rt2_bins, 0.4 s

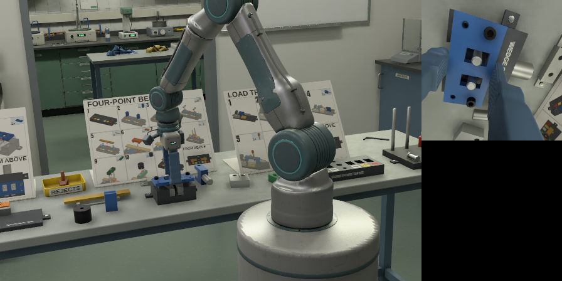R 456 250 68, 8 -1 -100, 100 4 8, 56. Base. Camera -1154 523 637, 93 -23 -28, -25 -97 -4

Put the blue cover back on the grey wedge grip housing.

0 128 127 119 128 128 128 129 128 128 128
